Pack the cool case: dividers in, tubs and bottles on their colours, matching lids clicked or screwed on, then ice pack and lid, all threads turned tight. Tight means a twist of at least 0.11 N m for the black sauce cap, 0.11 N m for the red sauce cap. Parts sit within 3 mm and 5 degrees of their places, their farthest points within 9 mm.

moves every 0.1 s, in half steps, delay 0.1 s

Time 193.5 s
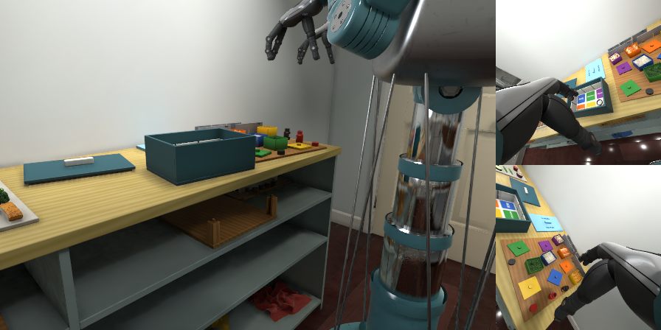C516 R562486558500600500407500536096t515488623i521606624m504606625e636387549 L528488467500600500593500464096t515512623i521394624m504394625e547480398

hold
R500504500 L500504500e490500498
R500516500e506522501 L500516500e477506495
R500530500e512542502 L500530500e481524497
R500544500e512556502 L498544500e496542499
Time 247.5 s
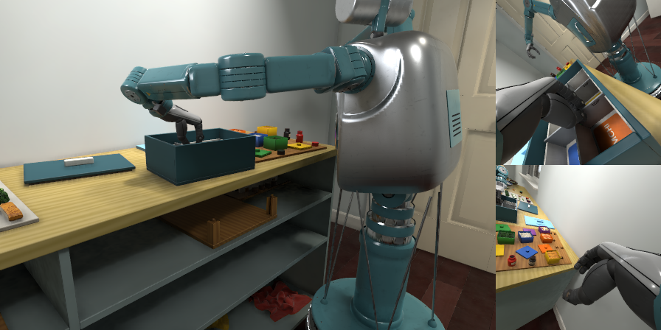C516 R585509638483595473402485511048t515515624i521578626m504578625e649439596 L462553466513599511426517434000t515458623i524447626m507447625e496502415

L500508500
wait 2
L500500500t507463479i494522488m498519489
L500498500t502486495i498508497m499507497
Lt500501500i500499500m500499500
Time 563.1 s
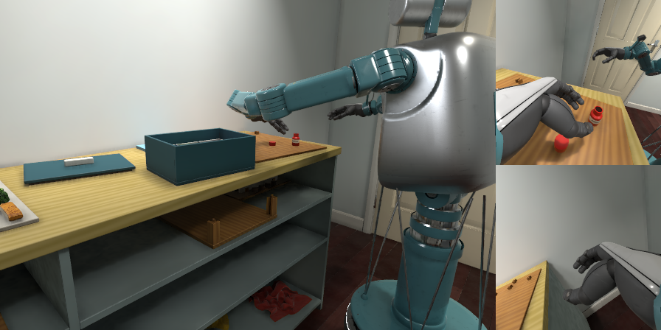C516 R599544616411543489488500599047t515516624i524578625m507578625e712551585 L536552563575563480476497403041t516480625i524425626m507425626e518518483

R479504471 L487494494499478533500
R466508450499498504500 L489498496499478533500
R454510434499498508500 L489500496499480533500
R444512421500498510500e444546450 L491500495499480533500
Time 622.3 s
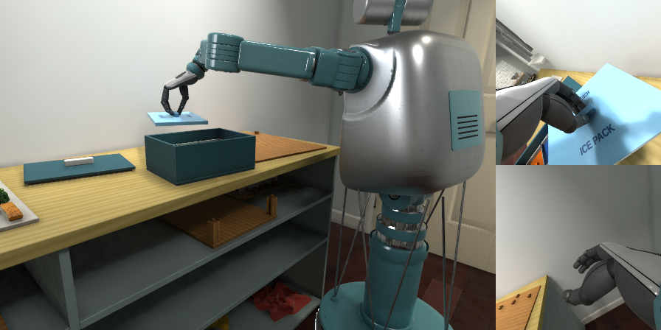C516 R614517636412543480478500598048t515515624i524579625m506578625e714523578 L438532522495600499593505537009t516465623i523441625m506440625e484488461

L518490471500524498500i497517493
L518492471500524498500
L520492471500524500500t503470486
L520492471500522500500t503472487i497515494m498514493
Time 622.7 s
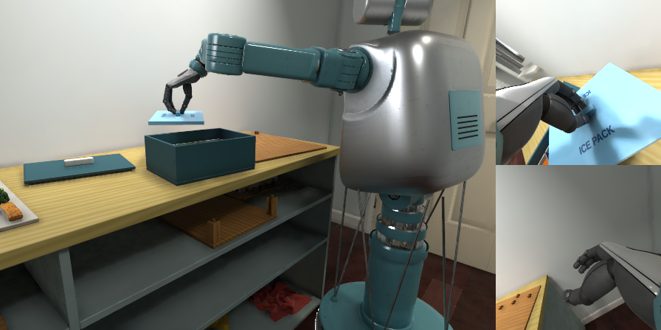C516 R614517636412543480478500598048t515515624i524579625m506578625e714523578 L442530516495600499598505520009t515464623i524441625m507440625e485489450

L520494469500522500500t503473489i497514495m498513494
L518494469500524500500t503475489i497513495
L518496469500524500500t503476490m500512494
L520494471500524500500t503477491m500511495
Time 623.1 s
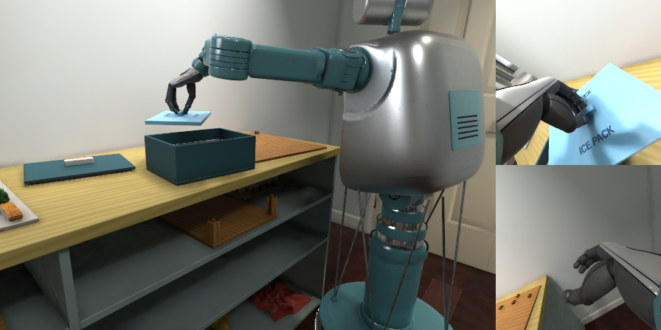C516 R614517636412543480478500598048t515515624i524579625m506578625e714523578 L446529509495600500600505501009t515465624i525441625m506440625e489492439

L520494471500524500500i497512495
L520494471500524498500t502478491
L518496471500522498500i497511496m499510495
L518496471500522500500
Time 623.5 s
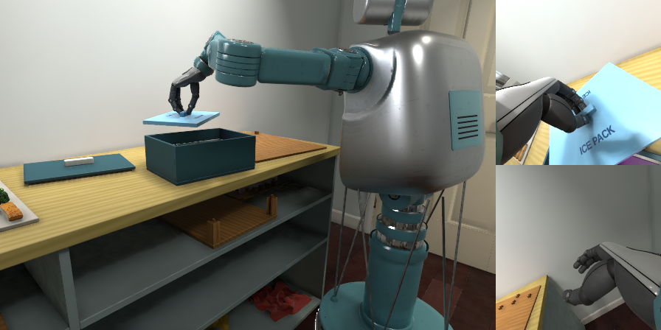C516 R614517636412543480478500598048t515515624i524579625m506578625e714523578 L450528503495600501598505483009t516465624i524441625m507440625e493495429

L520496471500524500500t503476491i497512496m499511495
L520494469500524500500t503476490i498513495m499512495
L520494469500524500500e531522461
L518496471500524500500e531524463
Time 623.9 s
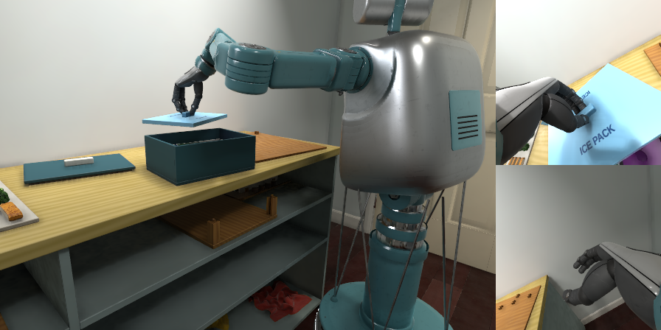C516 R614517636412543481478500598048t515515624i524579625m506578625e714523578 L454528497495600502595505469009t516465624i523441625m507440625e499498420

L518496471500524500500t502477491m499511495e532522469
L518494471500522500500t502478492i497512496e534520471
L520496469500522498500
L520498471500524498500t502480492i498511496m500510495
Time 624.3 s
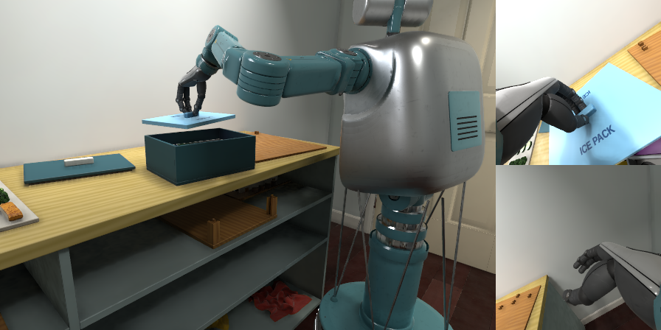C516 R614517636412544481478500598048t515515624i524579625m506578625e714524578 L458528490495600503587506452010t515465624i524441625m506441625e506503413

L520500471500524500500t502481493m500509496
L518500473500524500500t502482493i499510496m499508496
L518500473500522500500
L515500476500520500500t502483494i498509497
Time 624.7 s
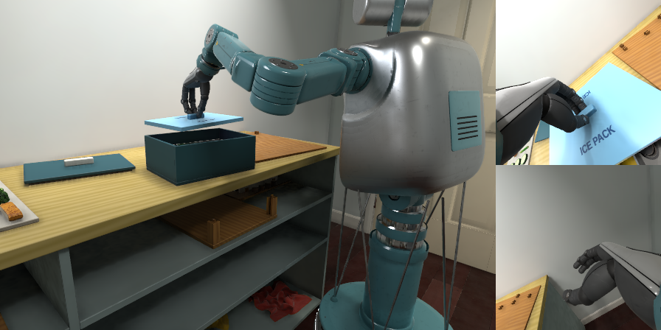C516 R614517636412543481478500598048t515515624i524579625m506578625e714524578 L462528484496600503577505437010t516466624i524441625m506441625e513506407

L515502478500518500500t502481493i498510496m500508496e524518486
L513506480500514500500t502479492i498511496m500509496e521520491
L511508482500512498500
L508508487500510498500
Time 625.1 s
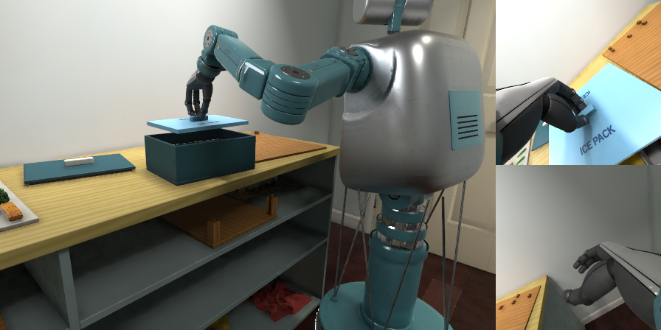C516 R614516636412543481478500598048t515515624i524579625m506578625e714523578 L465529480496600504569506428010t516466624i524441625m506441625e518510404

L506510489500510500500i497511496
L505512493
L503510495500504500500
L502504498
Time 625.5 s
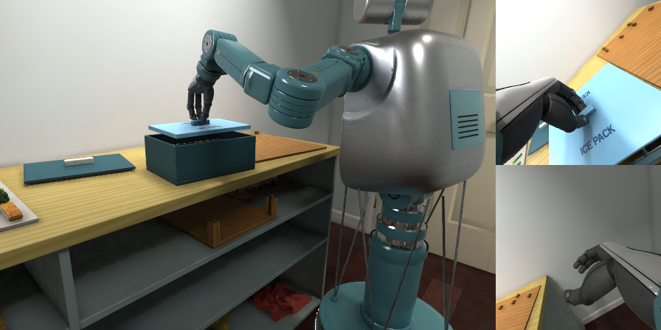C516 R614517636412543481478500598048t515515624i524579625m506578625e714523577 L466532478497600504565505424010t516465624i523441625m506441625e521511402

hold
L502498500
hold
hold
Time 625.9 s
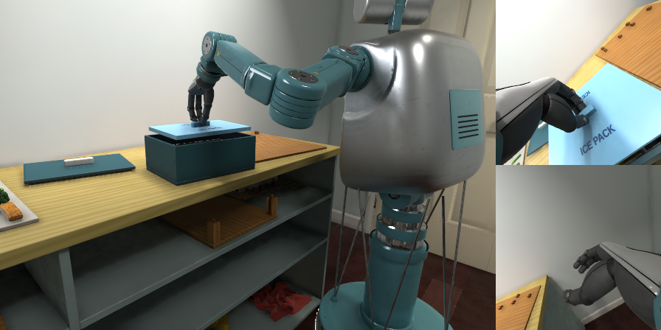C516 R614517636412544481478500598048t515515624i524579625m506578625e714523577 L466533477497600504565505424010t516465624i523441625m506441625e522511402

hold
L500504502498500502500
L502512502496500503500
L502514502
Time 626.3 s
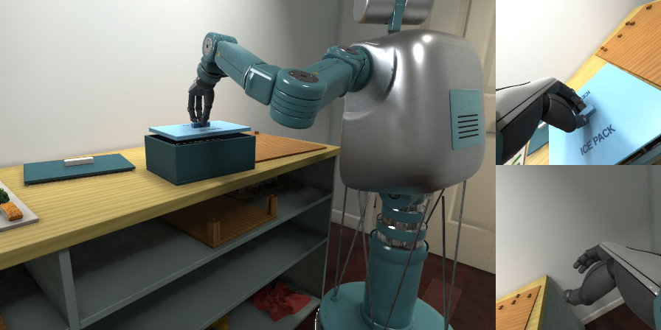C516 R614517636412544481478500598048t515515624i524579625m506578625e714523577 L466534478496600503564505424010t516465624i523441625m506441625e522511402

L502510500
L500508500
L500508500
L500510500
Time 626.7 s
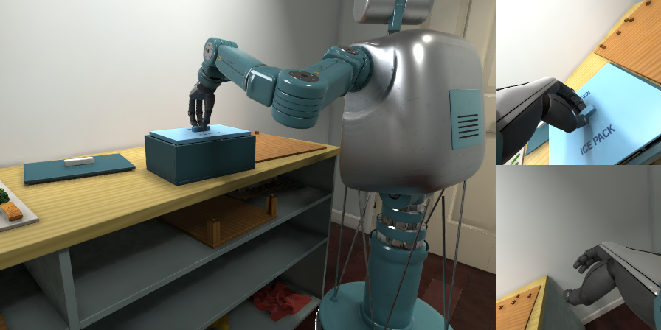C516 R614517636412544481478500598048t515515624i524579625m506578625e714523577 L466536478496600503565505424010t516465624i523441625m506441625e523511402

L502510500
hold
hold
hold
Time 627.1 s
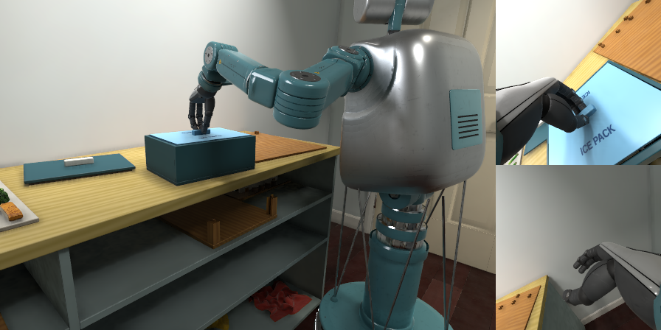C516 R614517636412544481478500598048t515515624i524579625m506578625e714523577 L466538477496600502565505424010t516465624i523441625m506441625e524512401

hold
L500510500
L500522500
L500526500e506512499
L500522500e506512499
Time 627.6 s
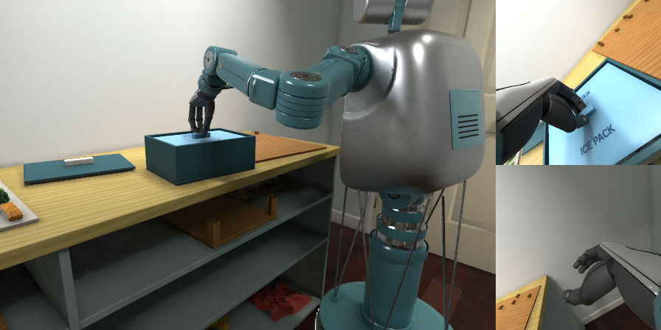C516 R614517636412544481478500598048t515515624i524579625m506578625e714523577 L466541478496600503565505424010t516465624i523441625m506441625e524512401

L500518500
L500512500
hold
hold
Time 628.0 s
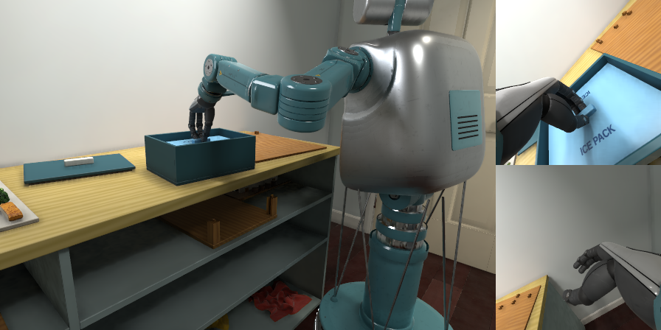C516 R614517636412544481478500598048t515515624i524579625m506578625e714523578 L466545478496600503565505424010t516465624i523441625m506441625e525513401

L500500500
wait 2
L500502500t501489497i499506498m500505498
L500500500t500501500i500501500m500501500
Li500499500m500499500
L500498500t500501500i500498500m500498500
L502492500t500501500i500498500m500497500
L500484500t500502500i500497500m500497500
L500468500t500508500i500492500m500493500
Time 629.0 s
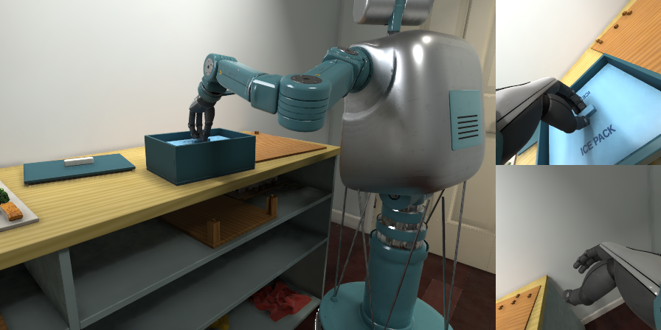C516 R614517636412543481478500598048t515515624i524579625m506578625e714523578 L466545478496600503565505424015t516468624i524439626m506438625e525513401

L500452500
L500444500m500495500
L500446500e485496506
L500466500
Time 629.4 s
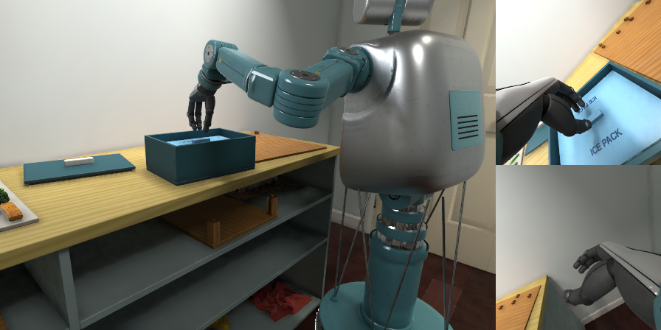C516 R614517636412543481478500598048t515515624i524579625m506578625e714523578 L466537478496600503564505424028t515475625i524432626m506432625e523511402

hold
L500500500
L500500500
hold
B499501500
B497507500
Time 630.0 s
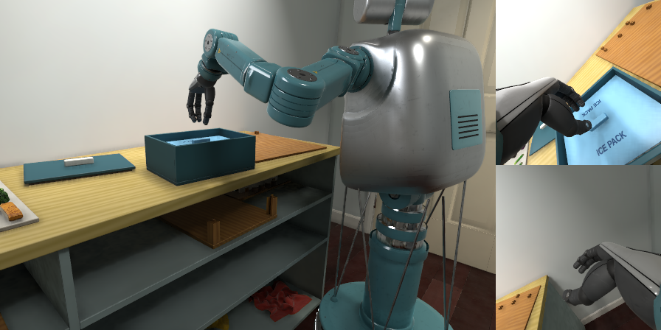C516 R614517636412543481478500598048t515515624i524579625m506578625e714523577 L466531478496600503565505424030t515476624i524431626m506430625e521511402

B493516500
B490525500
B487533500
B484540500
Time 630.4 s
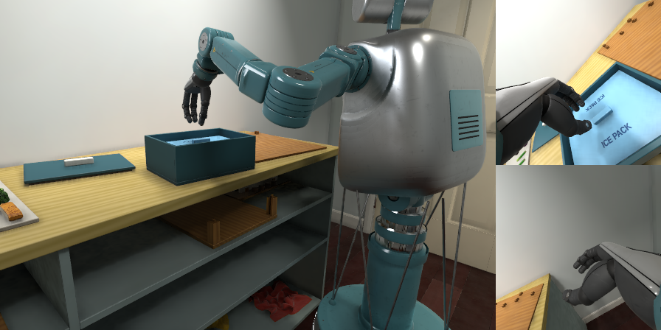C516 R612517632412543480478500598048t515515624i524579625m506578625e711523572 L464531474496600502565505424030t515476624i524431626m506430625e518511397

B481546501
B479551501
B478556500
B476559500
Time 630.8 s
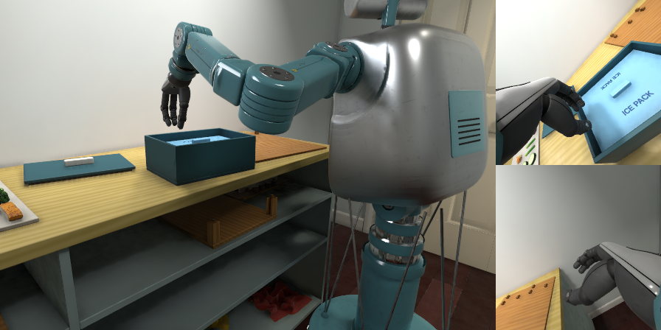C516 R599517613412543480478500598048t515515624i524579625m506578625e699523554 L451531454496600503565505424030t515476624i524431626m506430625e506511379

B475562500
B474563501
B474563501
B475562500
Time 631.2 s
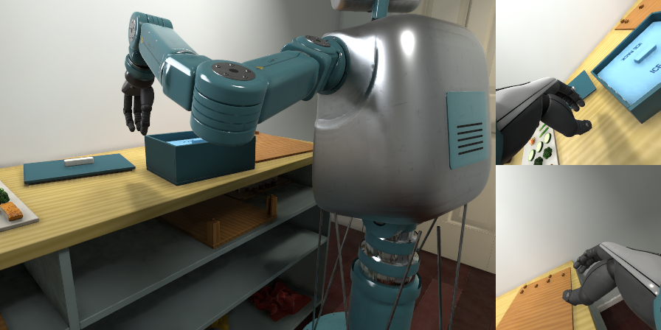C516 R583517588412543480478500598048t515515624i524579625m506578625e682523530 L435531429496600503565505424030t515476624i524431626m506430625e490511354

B476560500
B477557500
B479553501
B481548501
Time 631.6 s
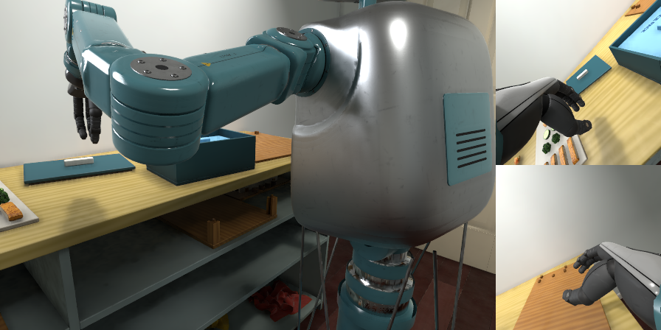C516 R567517564412543480478500598048t515515624i524579625m506578625e667523506 L419532405496600503565505424030t515476624i524431626m506430625e474511330

B483541500
B486534500
B489527500
B492519500
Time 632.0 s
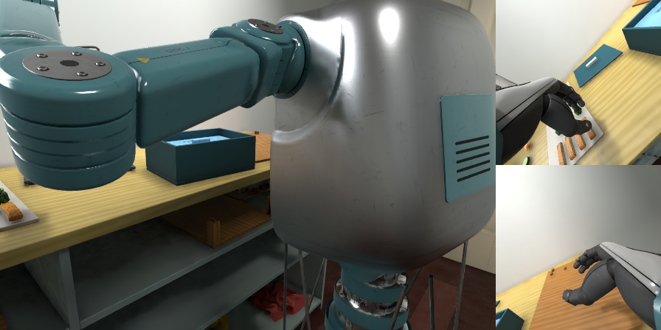C516 R556517549412544480478500598048t515515624i524579625m506578625e655523489 L409532389496600503565505424030t515476624i524431626m506430625e463511313

B496511500
hold
hold
hold
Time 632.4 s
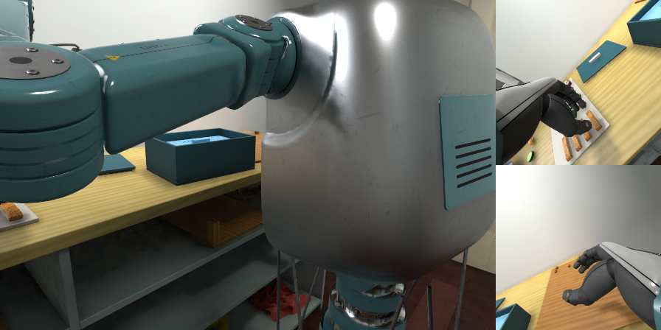C516 R552517542412544480478500598048t515515624i524579625m506578625e652523484 L404532383496600503565505424030t515476624i524431626m506430625e460511308

hold
hold
hold
L494502517t500499500i500501500m500501500
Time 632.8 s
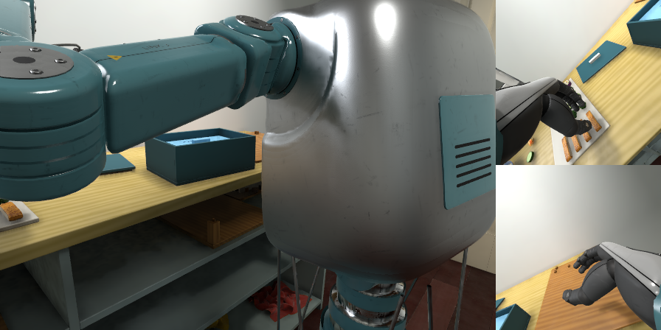C516 R552517542412544480478500598048t515515624i524579625m506578625e652523484 L404531383496600503565505424030t515476624i524431626m506430625e460511308

L490506538500502500500
L481510562
L476512580500502500500
L472516597500504500500
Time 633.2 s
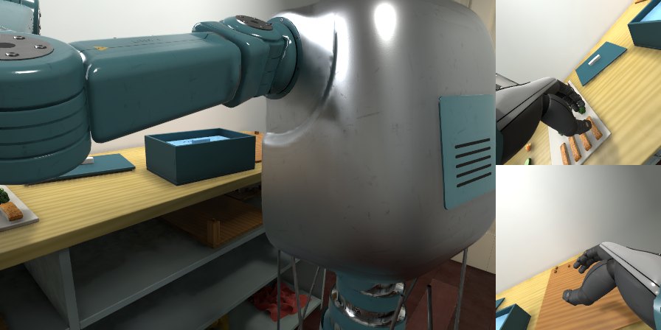C516 R552517542412544480478500598048t515515624i524579625m506578625e652523484 L403532388496600503564505424029t515475624i524431626m506431625e454508311

L469518606502504500500
L468516610502504500500
L468516610
L468516612502504502500
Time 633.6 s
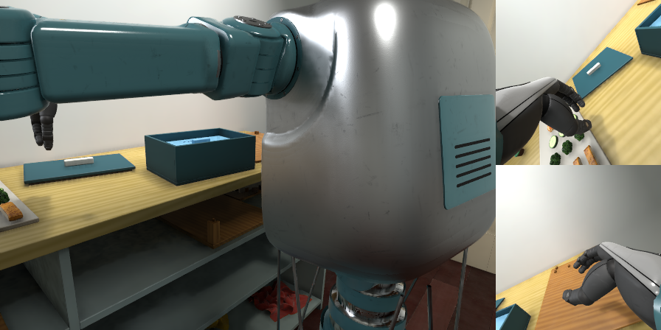C516 R552517542412544480478500598048t515515624i524579625m506578625e652523484 L396536412497600503562504422028t515475624i524432626m506431625e439499324

L466516612502504502500
L466518610502504500500e450468600
L468518610500504500500e461468605
L466514610502504502500e470476608
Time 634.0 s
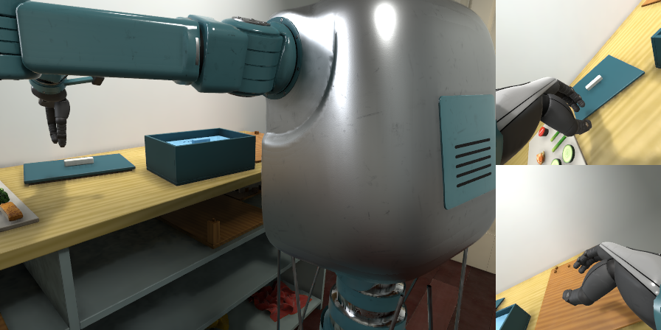C516 R552517542412544480478500598048t515515624i524579625m506578625e652523484 L390539432497600503560504420028t515475624i524432626m506431625e427492344

L468518610502504502500e478484610
L469522602
L471526591500502500500
L476532572502504500500
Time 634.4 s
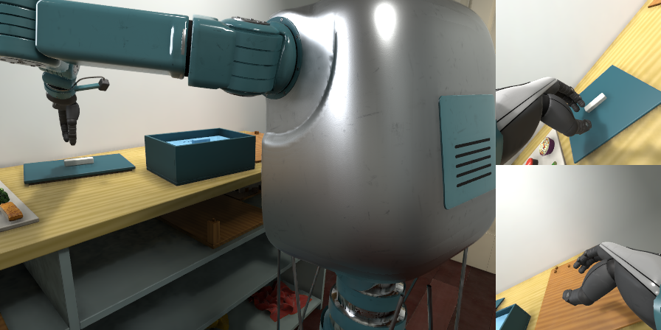C516 R552517542412544480478500598048t515515624i524579625m506578625e652523484 L383544457497600503558504419028t515475624i524432626m506431625e422488368

L483538551
L490534526
L495526509
L500514500
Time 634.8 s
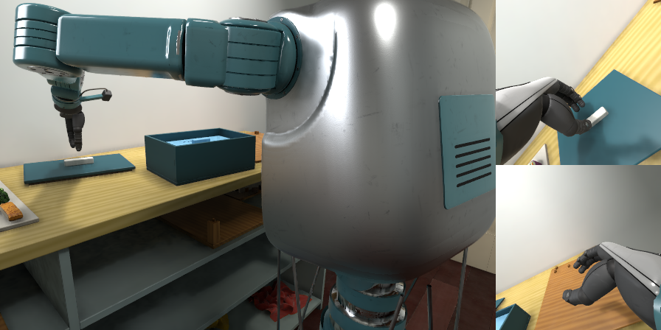C516 R552517542412544480478500598048t515515624i524579625m506578625e652523484 L380551469498600504556504418028t515475624i524432626m506431625e422492381

L500506498
hold
hold
hold
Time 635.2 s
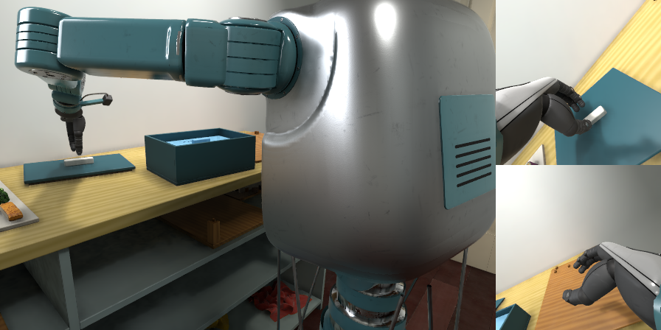C516 R552517542412543480478500598048t515515624i524579625m506578625e652523484 L380553469498600504556505418028t515475624i524432626m506431625e422493381

L500518500
L498536500
L498540500
L500530500t500497500i500504500m500503500
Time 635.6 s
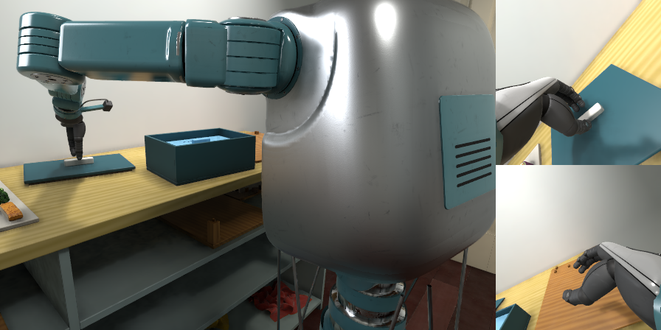C516 R552517542412543480478500598048t515515624i524579625m506578625e652523484 L379558469498600504557505418028t515475624i524432626m506431625e422494382

L502518502t500495500i500506500m500505500
L500510500i500506500m500505500
Lt500495500i500506500m500505500
L500502500t500496500i500505500m500505500
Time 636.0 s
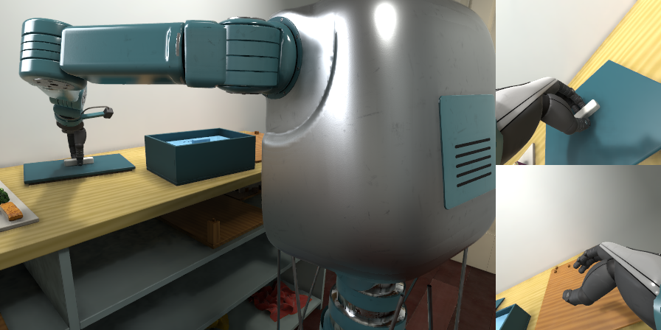C516 R552517542412543480478500598048t515515624i524579625m506578625e652523484 L380561469498600504557505418020t516471624i524437626m506436625e423496383

Lt499496500i500501500m500504500
Lt500494498i499504498m500503498
Lt502481493i498510496m499508496
L500498500t503472488i498515494m499512493
L500486500t503472488i498515494m499512494e500486500
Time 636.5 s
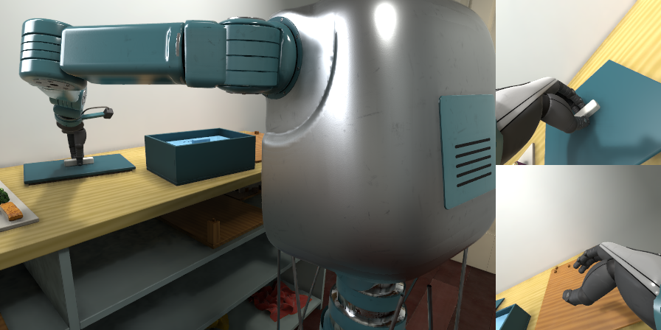C516 R552517542412543480478500598048t515515624i524579625m506578625e652523484 L380561469498600504557505418013t515468624i523440625m506440625e423496383

L500470500t503471487i497516494m499513494
L502450502
L502436502t503473488
L506418501t503475489i498515494m500512494
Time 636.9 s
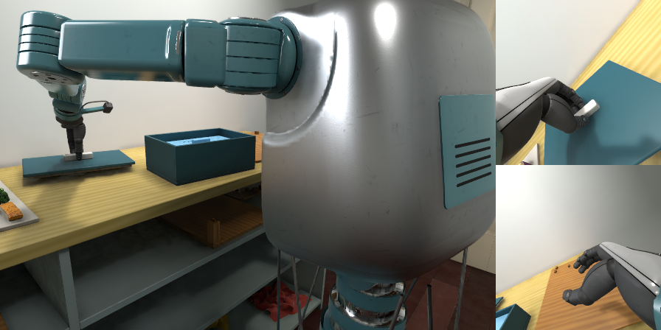C516 R552517542412543480478500598048t515515624i524579625m506578625e652523484 L380556469498600504557505418011t515466624i523440625m505440625e422493382

L512408500t503476490m500511495
L533406503500498500500t503477491i498514495
L553410506t503478491i498513495m500510495e504454485
L580432508498498500500
